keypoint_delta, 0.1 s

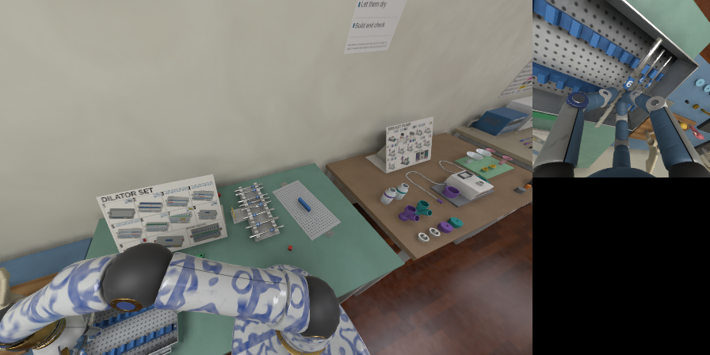R -530 697 38, -15 99 -6, -92 -16 -36, 4, tips 0 -14 146, 4 5 146, -7 5 145. Base. Camera 769, 0 70 72, 100 0 0

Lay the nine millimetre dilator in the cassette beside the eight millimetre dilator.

R501508500495500498504501501t500512494i487490491m512492492
